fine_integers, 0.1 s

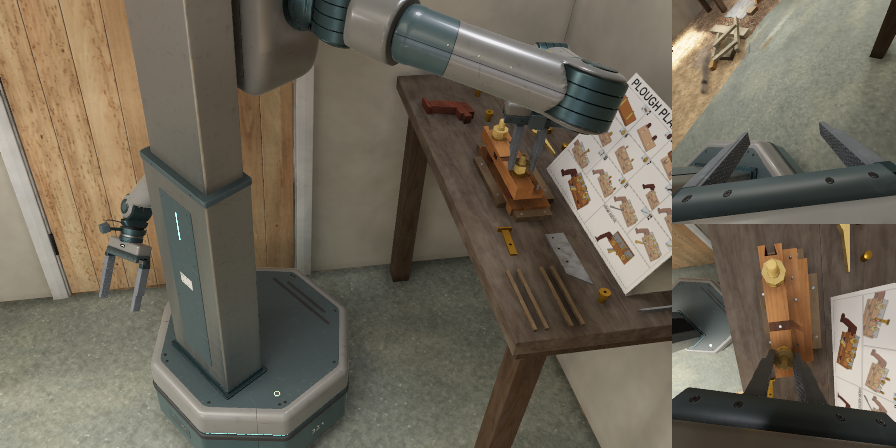R 436 -460 911, 0 0 -100, 64 -77 0, 33. L -256 251 392, -56 -31 -77, -17 95 -26, 128. Base. Camera -752 -1030 1845, 53 51 -67, 71 -70 3
43641,-45957,91088,29535,10660,44,3320,-25622,25118,39174,1119,-24922,3992,12800,0,0,0

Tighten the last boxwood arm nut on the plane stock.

43730,-45919,91076,31390,875,20,130,-25590,25158,39168,1123,-24917,3990,12800,-9,-5,0
